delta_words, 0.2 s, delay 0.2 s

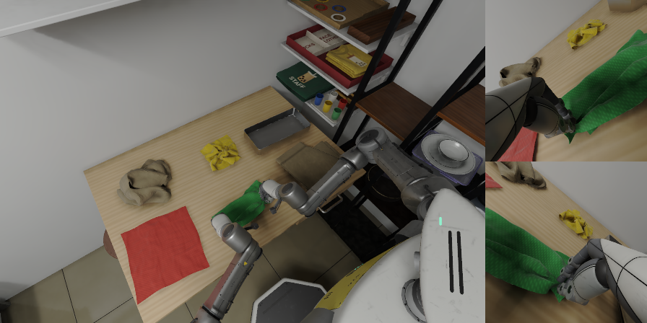R 120 1037 502, -1 100 1, -58 -1 81, 0, tips 17 43 134, 25 57 135, 6 58 135, -11 52 131. L -58 1048 364, 0 100 0, 58 0 -81, 0, tips 17 -43 136, 24 -52 135, 6 -55 138, -12 -51 132. Base. Camera 1087, 1 83 56, 100 -2 0

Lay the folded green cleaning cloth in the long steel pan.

R right 0t501509497i499495498m500498499r500501500 L left 1 up 11 away 2t501485495i499505498m500507496r500500500 B500500500
